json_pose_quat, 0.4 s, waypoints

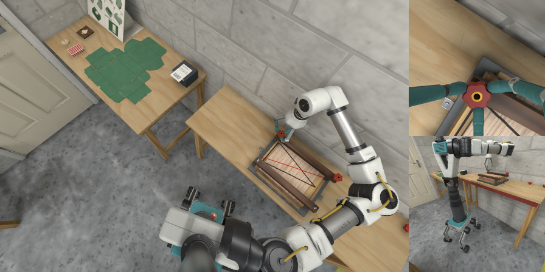R 560 -221 924, 0 0 -100, -39 -92 0, 30, tips 0 -21 198, 19 11 198, -17 12 199. Base. Head 20 69. Camera 108 11 1787, 34 13 -93, 34 -94 -1
{"arm": {"position": [0.560, -0.221, 0.924], "rotation": [0.001, -0.980, 0.197, 0.000], "gripper": 0.030, "thumb": [0.000, -0.021, 0.198], "index": [0.019, 0.011, 0.198], "middle": [-0.017, 0.012, 0.199]}, "base": [0.000, 0.000, 0.000], "head": [0.342, 1.197]}

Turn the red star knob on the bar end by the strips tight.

{"arm": {"rotation": [0.001, -0.749, 0.663, 0.001], "gripper": 0.041, "thumb": [0.000, 0.013, 0.184], "index": [-0.025, -0.014, 0.175], "middle": [0.025, -0.019, 0.174]}}
